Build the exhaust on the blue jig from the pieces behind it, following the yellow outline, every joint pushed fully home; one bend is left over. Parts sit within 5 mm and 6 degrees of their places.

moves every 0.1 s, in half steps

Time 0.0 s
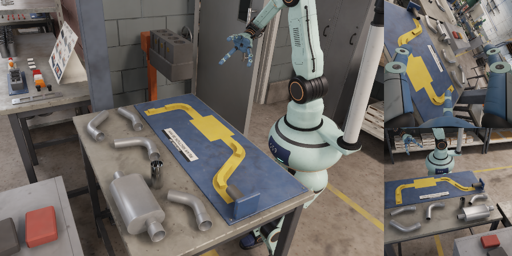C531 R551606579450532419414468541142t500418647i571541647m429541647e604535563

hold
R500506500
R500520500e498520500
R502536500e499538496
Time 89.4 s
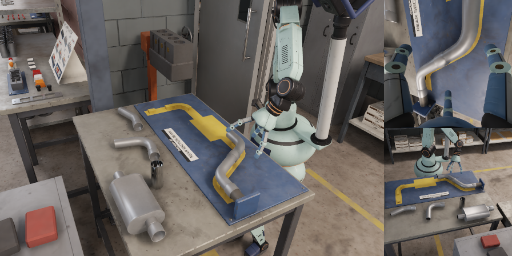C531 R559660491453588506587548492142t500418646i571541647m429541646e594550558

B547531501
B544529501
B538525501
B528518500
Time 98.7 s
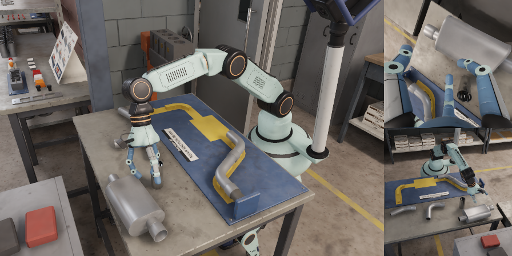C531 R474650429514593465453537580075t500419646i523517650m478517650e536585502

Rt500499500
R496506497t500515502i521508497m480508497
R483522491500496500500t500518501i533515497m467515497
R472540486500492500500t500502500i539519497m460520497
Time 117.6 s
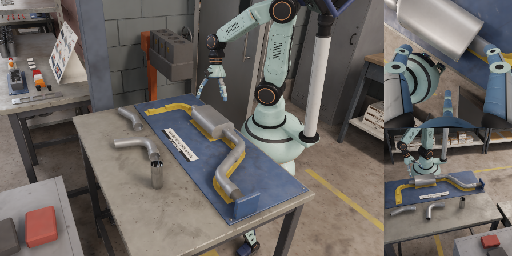C531 R536658583504595469451529582142t500418647i571541647m429541647e593549562

B478463499
B478462500
B478462500
B478462500
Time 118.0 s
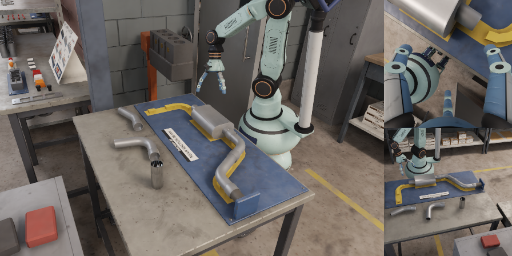C531 R537658603504595468451529582142t500418647i571541647m429541647e593549581

B478463499
B478464499
B479465500
B481466500
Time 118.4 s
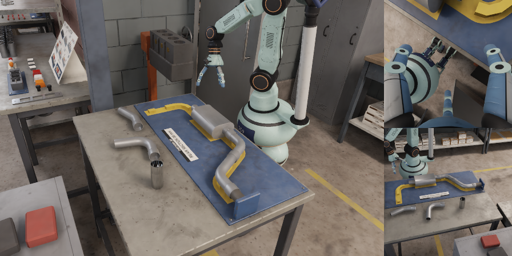C531 R537658621504595469451529582142t500418647i571541647m429541647e594549600

B482468500
B483471500
B485474500
B487478499
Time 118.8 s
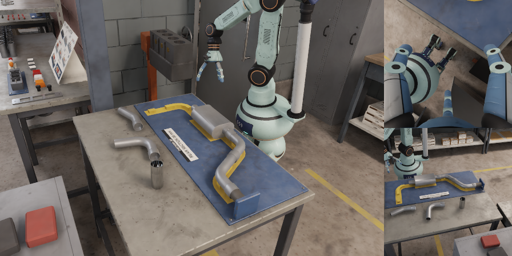C531 R538658636504595468451529582142t500418647i571541647m429541647e594549615

B489481499
B490484500
B492487500
B495491500
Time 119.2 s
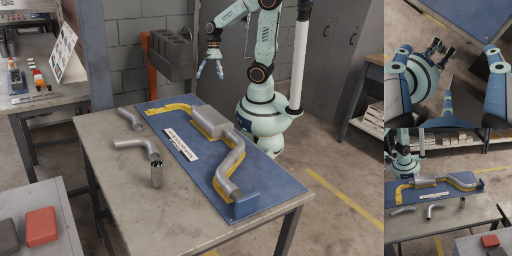C531 R538658645504595468451529582142t500418647i571541647m429541647e594549623

B498495500
hold
hold
hold
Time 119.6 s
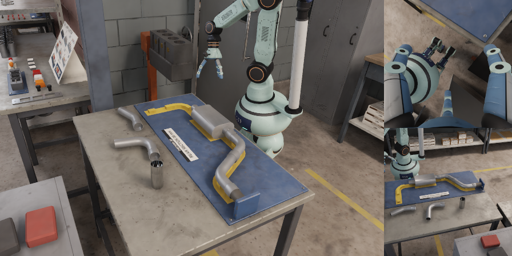C531 R538658646504595468451529582142t500418647i571541647m429541647e594549625

hold
hold
R485500476t500511500i491495500m510495500
R469502449500502500500t500512500i490494500m511494500
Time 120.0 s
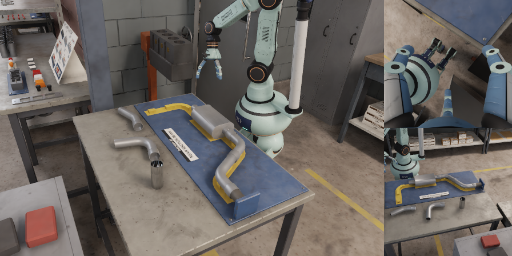C531 R535658643504595469451529582134t500425647i565538647m435537648e594549625

R458502429498506500500t500511499i491495499m509495499
R449502418496510499500t500507500i491495499m508495499
R446502411494514499500t500506500i491494500m509495500
R446502411492520497500t500505500i490494500m510494500
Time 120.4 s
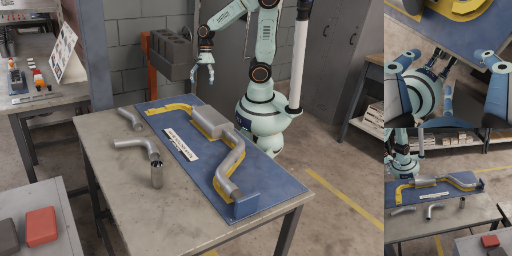C531 R525658625503594467459531586109t500436647i554531647m446531647e593549628

R446500411490524497500t500505500i491495500m509495500
R446502411490524499500t500507500i496498500m504498500
R447502409490524499500t500508500i497498500m503498500
R447502409490526497500t500499500i495497500m504498500
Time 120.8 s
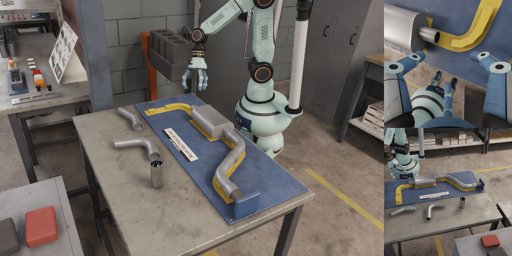C531 R513659605499592462476537590094t500444647i547527647m453527647e585549630

R446502411490526497500t500509500i481489498m519489498
R446502411490526499500t500503500i499500500m501500500
R446502411490526499500t500505500i499500500m501500500
R448502412490526497500t500499500i509505501m491505501
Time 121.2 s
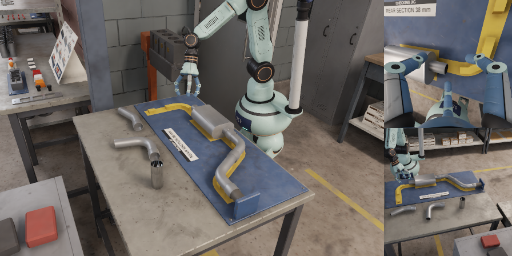C531 R502659586494590458494542591082t500448647i541524646m459524647e576552628

R446502411490526497500m495503500
R446502411490524499500
R447502409490524499500
R448502412490526497500
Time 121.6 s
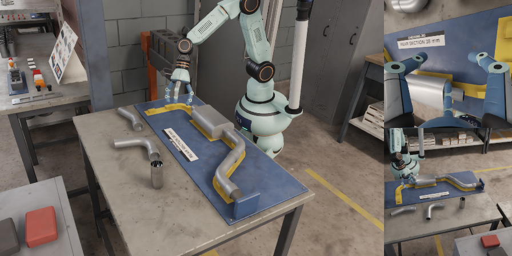C531 R490660567488588454512547587089t500447647i546526647m455526647e566556623

R446502411490526497500
R446502411490526497500
R446504413492524497500
R446506413492524499500
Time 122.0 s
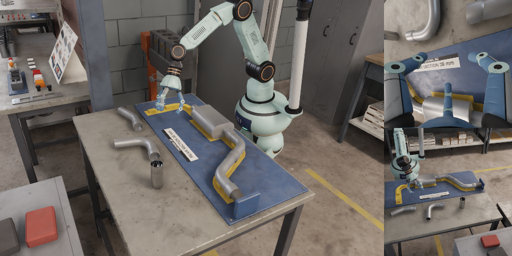C531 R478660547482586453529551581090t500447647i546526647m454527647e556562615

R446510411492522499500
R450514414492518499500
R455528423494512499500
R461540436496508499500
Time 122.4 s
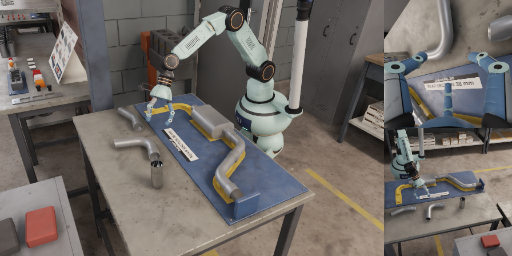C531 R468665530478585452539553575090t500447647i546526647m454527647e547571605

R470546453498506502500
R481544467
R492526483
R497510495
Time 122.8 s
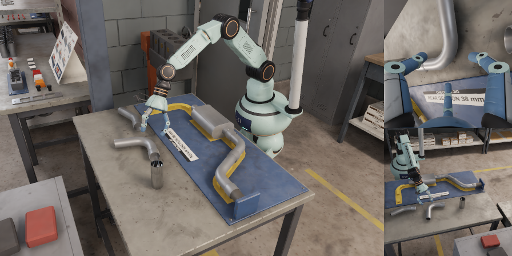C531 R465672524476584452540554574090t500447647i546526647m454527647e542579600

hold
hold
R497512493t500505500i496498500m504497500
R496526487
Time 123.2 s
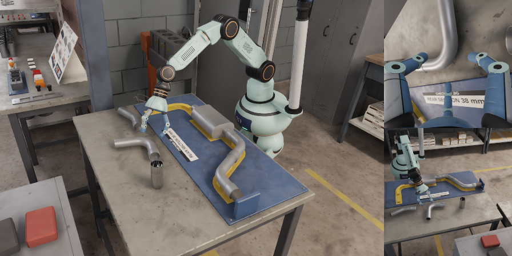C531 R464673523476584451540554574088t500448647i545526647m455526647e541580599

R494534485t500505500m504498500
R492532483502500500500t500505500i496498500m504498500
R492530483t500505500i496497500m504498500
R492530485t500505500i496497500m504497500
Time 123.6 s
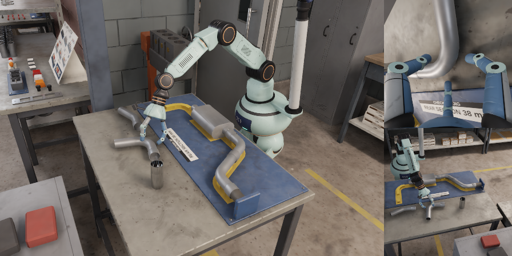C531 R463681519476585452540553575074t500456647i539522647m461523647e538585596

R494522489t500505500i496497500m504497500
R497522492t500505500i495499500m505498500
R497520492t500505499i495500500m505499500
Rt500505500i495501501m505500501
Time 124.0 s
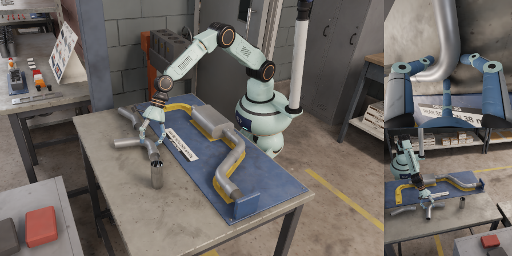C531 R462682518476585452540553575059t500462646i534515645m466516646e537587594

Rt500505500i495502501m505501501
Rt500504500i495502501m505501501
Rt500505500i500505501m505501501
Rt500505500m505501501
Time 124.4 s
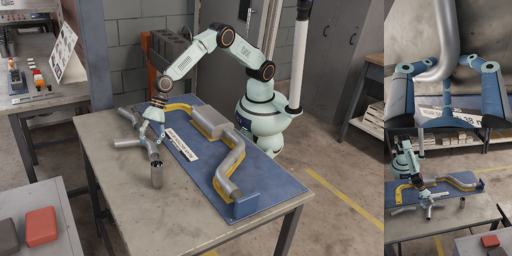C531 R462682518476585452540553575051t500467647i532514645m470514646e537587594

Rt500500501m505501501
Rt500510497i485496497m513496496
Rt500522491i472488489m526488488
Rt500531485i463483481m535483479
